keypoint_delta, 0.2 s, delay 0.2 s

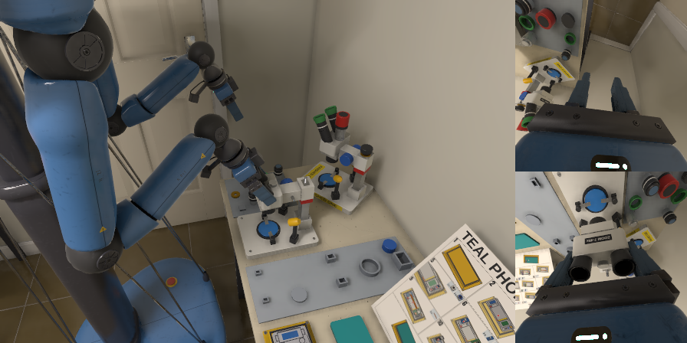R 9 605 649, 51 85 12, -23 0 97, 90. L -79 583 980, 38 92 14, -34 0 94, 40. Base. Camera 801, -1 65 76, 100 1 0

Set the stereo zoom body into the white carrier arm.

R500500500501500496499500505 L500500500 B500500500
